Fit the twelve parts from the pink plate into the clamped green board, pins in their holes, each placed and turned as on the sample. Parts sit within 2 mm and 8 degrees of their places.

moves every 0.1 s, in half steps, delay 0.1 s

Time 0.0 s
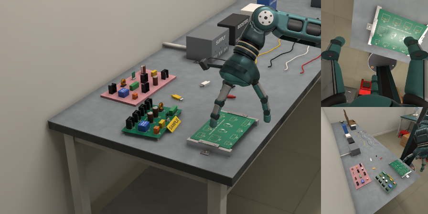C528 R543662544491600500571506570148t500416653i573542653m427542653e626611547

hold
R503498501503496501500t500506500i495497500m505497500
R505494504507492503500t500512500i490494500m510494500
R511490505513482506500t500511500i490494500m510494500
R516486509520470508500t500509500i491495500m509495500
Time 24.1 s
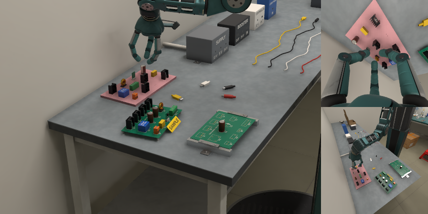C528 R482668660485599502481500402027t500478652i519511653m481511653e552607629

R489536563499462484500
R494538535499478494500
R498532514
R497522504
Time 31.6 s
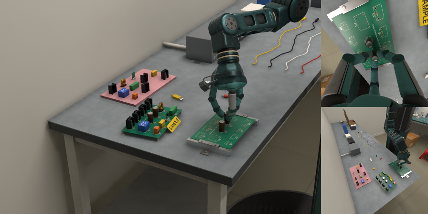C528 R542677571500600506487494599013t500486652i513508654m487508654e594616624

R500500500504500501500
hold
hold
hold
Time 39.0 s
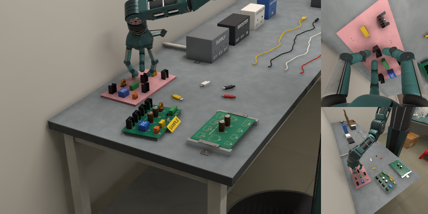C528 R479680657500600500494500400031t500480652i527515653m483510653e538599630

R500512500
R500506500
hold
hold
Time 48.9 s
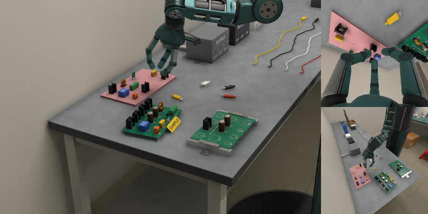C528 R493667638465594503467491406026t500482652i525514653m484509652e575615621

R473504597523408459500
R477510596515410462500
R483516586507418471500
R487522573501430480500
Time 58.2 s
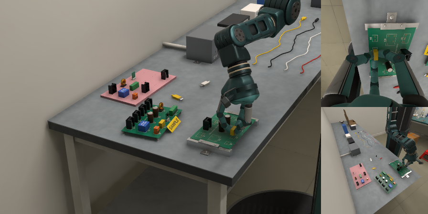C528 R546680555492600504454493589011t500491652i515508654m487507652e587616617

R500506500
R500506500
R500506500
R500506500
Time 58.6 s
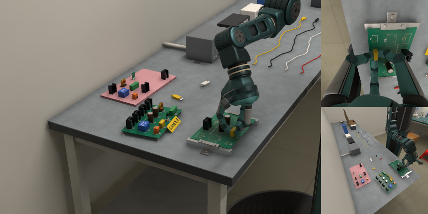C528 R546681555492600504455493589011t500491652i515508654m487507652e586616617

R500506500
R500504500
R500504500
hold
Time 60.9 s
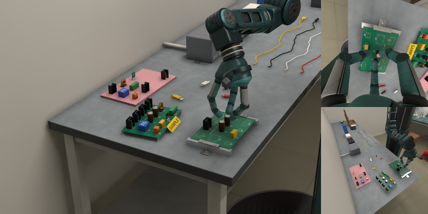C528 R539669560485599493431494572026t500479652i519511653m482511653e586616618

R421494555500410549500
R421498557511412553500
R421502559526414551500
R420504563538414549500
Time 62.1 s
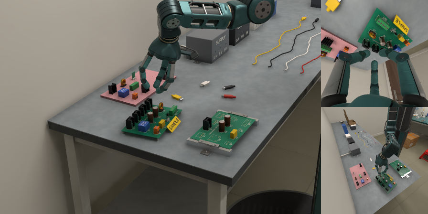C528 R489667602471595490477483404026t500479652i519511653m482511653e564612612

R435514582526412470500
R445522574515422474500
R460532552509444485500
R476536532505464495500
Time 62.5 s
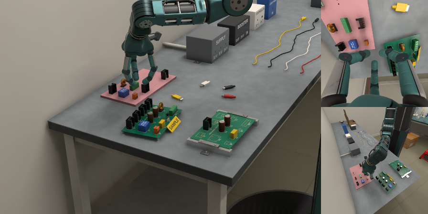C528 R477670619498600498537499407026t500479652i519511653m482511653e549606615

R489532514502482500500
R495524503500492502500
R498516498
hold
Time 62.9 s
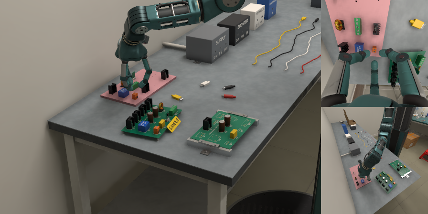C528 R474677624501600500552500415026t500479652i519511653m482511653e546604616

hold
hold
R500500500
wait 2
R500506500
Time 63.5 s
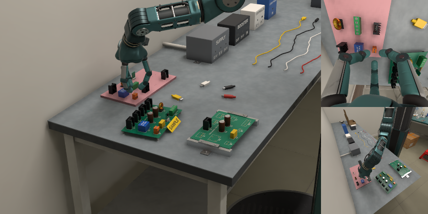C528 R473678624500600500553500415026t500479652i519511653m482511653e546604616

R500514500
R500524500
R500530500
R500526500
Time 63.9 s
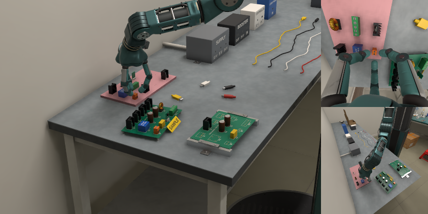C528 R474682624500600500553500415026t500479652i519511653m482511653e545604616

R500518500
R500510500
hold
hold
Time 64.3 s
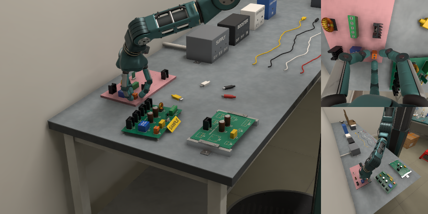C528 R473685624500600500553500415026t500479652i519511653m482511653e543602616

Rt500505501i496498501m504498501
hold
Rt500506500
Ri495497499m504498500
Ri495497499m504498501
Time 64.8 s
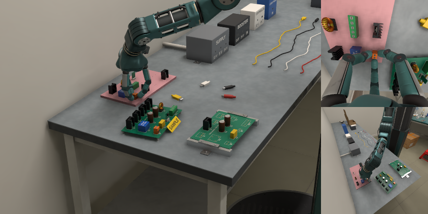C528 R473685624500600500553500415017t500485653i515509654m485509654e543602616

Ri495497499m504498500
Rt500502500i495497499m505497499
Rt500503499i494497498m505497498
Rt500504499i493496497
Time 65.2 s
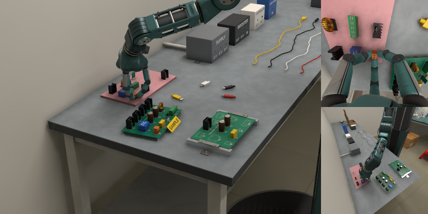C528 R473685624500600500553500415011t500485653i513507654m490506654e543602616

Rt500505498i492495496m504498499
Rt500506497m506497498
Rt500507496m507496497
R500498500
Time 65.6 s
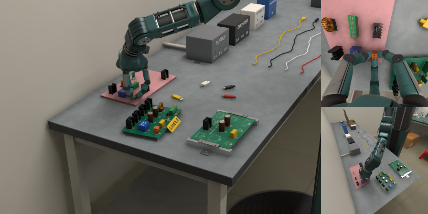C528 R473685624500600500553500415009t500485653i512507654m491505654e543602616

R500492500t500501499i497499498m502499498
R500480500t500501500i496498498m503498498
R502458498i495497497
R506442491500500502500t500504499i494496496m505497497
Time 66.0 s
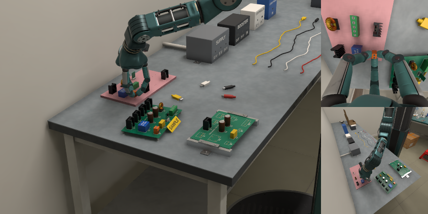C528 R473682624500600500552500415010t500484653i513507653m491505653e544603616

R519436463500500510500t500505498i493496496
R538440432499498518500t500507497i492496496m506496496
R555456404495498532500
R564472389489500541500
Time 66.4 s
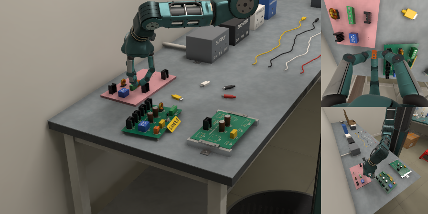C528 R478669614490599499553505415009t500485653i512507653m492504652e555609614

R571488384484500544500
R575496385479498539500
R576502389477496526500
R578502392477494514500
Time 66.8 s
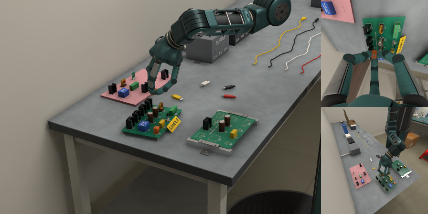C528 R493666589462592488551510415008t500485653i512507653m492504652e578615615

R581504394482494501500
R585502395486494487500
R587502397494496475500
R590502400504496466500
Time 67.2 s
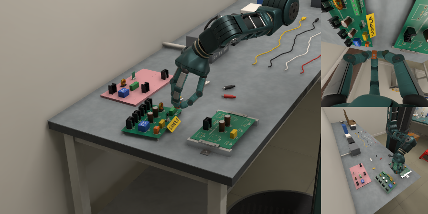C528 R510666567463590476554500416008t500485653i512507653m492504652e585616616

R597508407515496460500
R600514418525496460500
R592526437531498463500
R576536458529500471500
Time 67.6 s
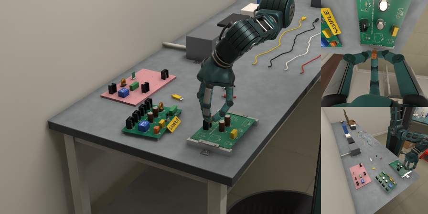C528 R531669550488599488555497416008t500485653i512507653m492504652e579614602

R546542480520500481500
R519544493
R504536501
R500522502
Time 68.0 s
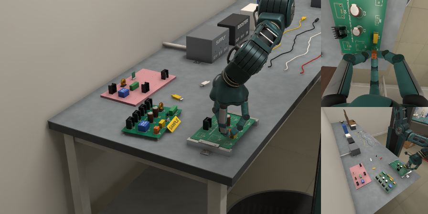C528 R540678546500600500555501416008t500485653i512507653m492504652e576610591

R498510500
hold
R500502500
hold
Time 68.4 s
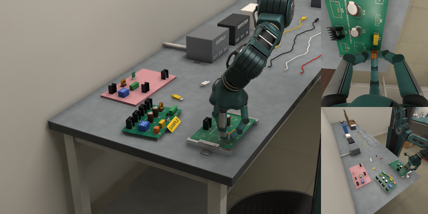C528 R539680546500600500555500416008t500485653i512507653m492504652e576609590

hold
hold
hold
hold
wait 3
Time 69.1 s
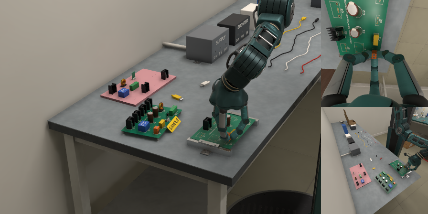C528 R539680546500600500555500416008t500485653i512507653m492504652e576609591

R500500498502502500500
R498500498506506501500
R498502498506506503500
R500506498
R500506498
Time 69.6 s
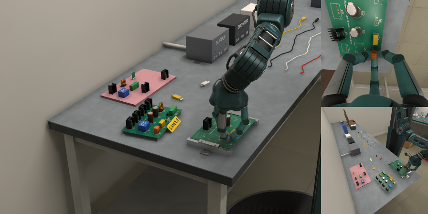C528 R539680546499600503552503415008t500485653i512507653m492504652e575608588

R500506500
R500506502
R500506502
R500504500
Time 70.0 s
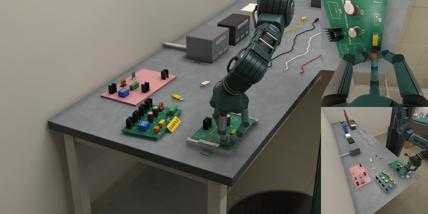C528 R539681546498600503552503415008t500485653i512507653m492504652e575608588

R500504498
hold
R500502500
hold
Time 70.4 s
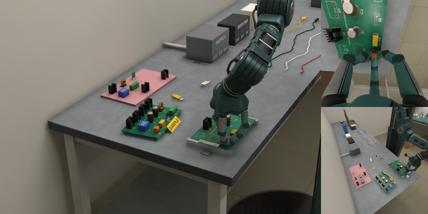C528 R539682546498600503552503415008t500485653i512507653m492504652e575608587

hold
Rt500495500i504502500m496502500
Rt500495499
hold
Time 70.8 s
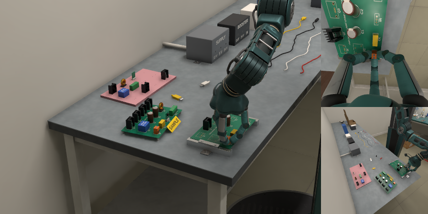C528 R539682546498600503552503415010t500484653i512507653m492505652e575608587

Rt500495500i504502500m497502501
Rt500498500m499501500
Rt500500501
Rt500502500
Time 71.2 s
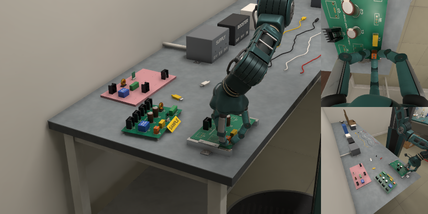C528 R539682546498600503552503415020t500478652i517510652m488507652e575608587

hold
hold
R500488500t500499500i501501500m493504500
R500474500t500495500i504503500m490506500
R498454500495500503500
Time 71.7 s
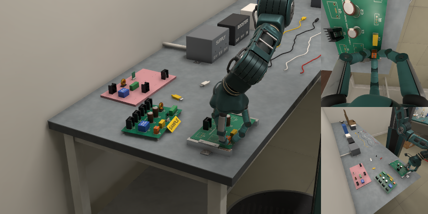C528 R539681546498600503552503415022t500479653i518510652m485508652e575608588

R490436496488500508500
R466422488470502523500
R436420481451502538500
R409434488438502554500
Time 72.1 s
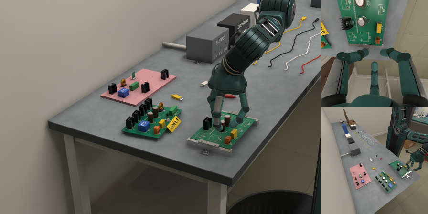C528 R534667543487598487551496414033t500475652i522512653m478512652e578611594

R388454501436504566500
R379474528443508571500
R381488554452512575500
R391500576468516569500
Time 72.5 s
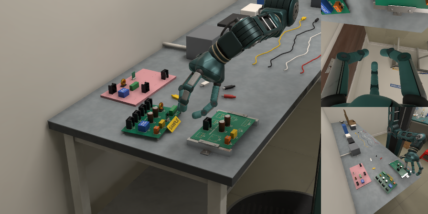C528 R509657545445569452553485417034t500475652i522513653m478513652e584616612

R399506590483518562500
R406508597497520550500
R411510604510520536500
R414504609522522516500
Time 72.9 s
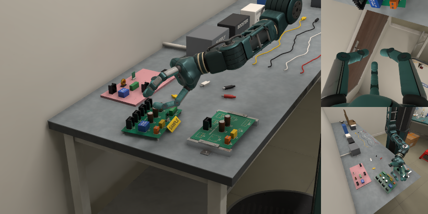C528 R488657564418536456546498411034t500475652i522513653m478513652e588616619

R415500613529524497500
R422496610535520474500
R431496606537518454500
R438492599533514441500
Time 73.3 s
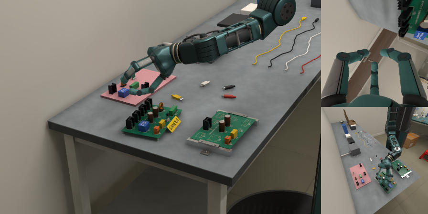C528 R471657588417550477535515407034t500475652i522513653m478513652e582616617

R445494596530512432500
R446494602526508423500
R446494612521506414500
R456492612514504419500
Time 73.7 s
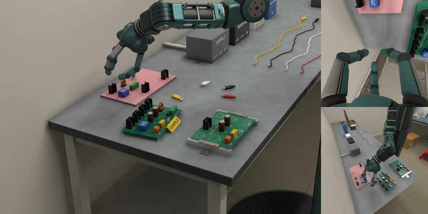C528 R460657610451587496535515408034t500475652i522513653m478513652e562611613

R468492604508502432500
R481492588502502452500
R490492571502502468500
R497496550501502482500
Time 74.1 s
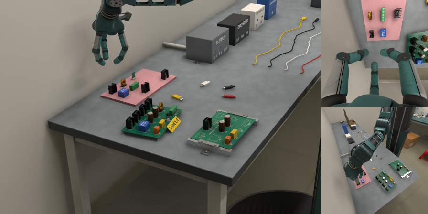C528 R454656631494600500538502407034t500475652i522513653m478513652e532594617

R500498535501502492500
R501500518
R499498508500500500500
R500500502
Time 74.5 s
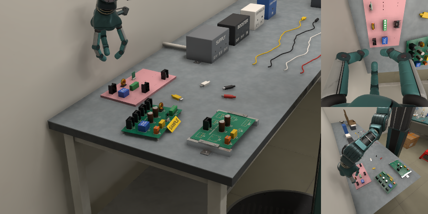C528 R455655637500600500537500407034t500475652i522513653m478513652e526588621

hold
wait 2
R500502500
R500510500e500510500
R500524500e500526500
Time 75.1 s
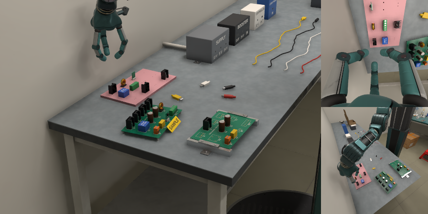C528 R455656637500600500537500407034t500475652i522513653m478513652e526588621

R500540500e500538500
R500552500e498540500
R500550500e498540500
R500544500e498540500
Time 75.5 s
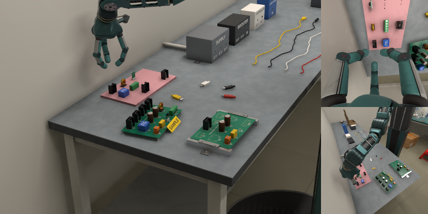C528 R455664637500600500537500407034t500475652i522513653m478513652e526594621

R500540500e500542500
R500540500e500542500
R500540500e500542500
R500536500e502542500
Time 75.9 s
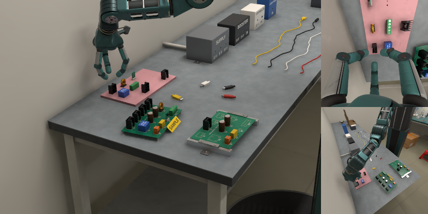C528 R455673637500600500537500407034t500475652i522513653m478513652e526603621

R500524500e502540500
R500508500
hold
hold
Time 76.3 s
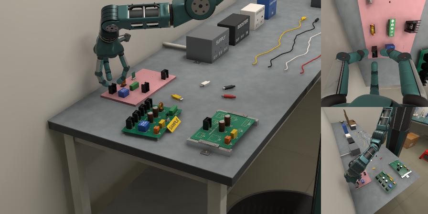C528 R455678637500600500537500407034t500475652i522513653m478513652e526611621

hold
hold
R500504500
R502508500500502500500
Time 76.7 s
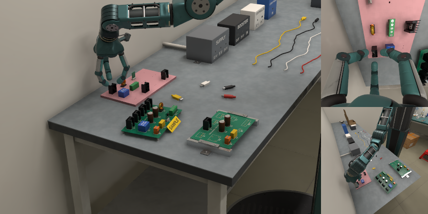C528 R455678637500600500537500407034t500475652i522513653m478513652e526610621

R502514500
R502518500
R500516500
R500512500
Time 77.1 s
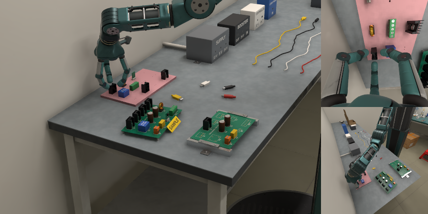C528 R455681637500600500536500407034t500475652i522513653m478513652e526610621

R500506500
hold
hold
Rt500506500i496498501m504498501
hold
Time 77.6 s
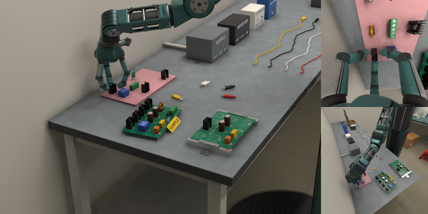C528 R455682637500600500536500407034t500475652i522513653m478513652e525609621

Rt500506500m504498500
Ri496498500
Ri495497500
Ri495497499
